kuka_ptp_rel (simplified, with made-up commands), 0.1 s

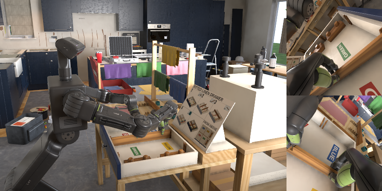R joints 66 16 -62 59 87 -73 -53, 568 -34 53, 0 -3 -100, 7 100 -3, 2, tips 15 31 124, 23 48 125, 6 48 124, -10 43 56, -22 42 51. L joints 60 27 -72 106 71 -62 -26, 414 -32 58, 17 -3 -98, 7 100 -1, 2, tips 16 -37 125, 25 -54 125, 5 -55 125, -10 -43 56, -22 -42 50. Torso joints 371. Base. Camera -84 -1336 717, 36 89 -28, 93 -37 0

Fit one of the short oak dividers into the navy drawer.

R: PTP_REL {A1 -0.27, A2 0.16, A3 -0.02, A4 0.29, A5 -0.09, A6 0.16, A7 0.04}
R: GRIP(0.0)
L: PTP_REL {A1 -0.14, A2 -0.01, A3 -0.07, A4 -0.11, A5 -0.10, A6 0.13, A7 -0.11}
L: GRIP(0.0)
